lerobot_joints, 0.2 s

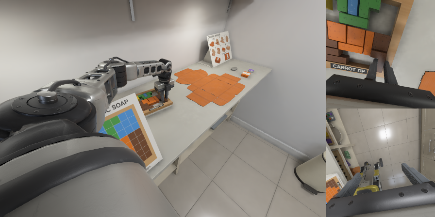R joints -17 136 40 104 -45 91 -142, 366 -255 393, 0 0 -100, 0 -100 0, 110. L joints 69 57 -78 53 -95 78 76, 498 509 48, 1 0 -100, 99 -16 1, 18. Torso joints 480. Base. Head 49 42. Camera 95 63 499, 49 56 -67, 75 -66 0
{"right_j1.pos": -17.4, "right_j2.pos": 135.7, "right_j3.pos": 39.9, "right_j4.pos": 104.2, "right_j5.pos": -44.7, "right_j6.pos": 91.5, "right_j7.pos": -141.9, "right_grip.pos": 100, "left_j1.pos": 69.4, "left_j2.pos": 57.3, "left_j3.pos": -78.2, "left_j4.pos": 52.5, "left_j5.pos": -95.3, "left_j6.pos": 78.3, "left_j7.pos": 75.6, "left_grip.pos": 16, "t1.pos": 479.6, "forward.pos": 0.0, "left.pos": 0.0, "turn_left.pos": 0.0, "pan.pos": 48.7, "tilt.pos": 42.1}

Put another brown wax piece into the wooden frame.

{"right_j1.pos": -17.4, "right_j2.pos": 135.7, "right_j3.pos": 39.9, "right_j4.pos": 104.2, "right_j5.pos": -44.7, "right_j6.pos": 91.5, "right_j7.pos": -141.9, "right_grip.pos": 100, "left_j1.pos": 69.4, "left_j2.pos": 57.4, "left_j3.pos": -78.2, "left_j4.pos": 52.6, "left_j5.pos": -95.3, "left_j6.pos": 78.3, "left_j7.pos": 75.7, "left_grip.pos": 25, "t1.pos": 479.6, "forward.pos": -0.1, "left.pos": -0.1, "turn_left.pos": 0.0, "pan.pos": 48.6, "tilt.pos": 42.1}
